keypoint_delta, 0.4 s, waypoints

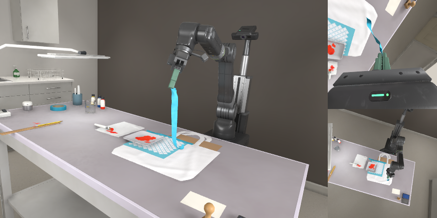R 37 106 837, -25 90 -34, 5 -34 -94, 1. Camera 450, 2 23 97, 100 -7 0

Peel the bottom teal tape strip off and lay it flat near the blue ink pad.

R500500500501498496500501504
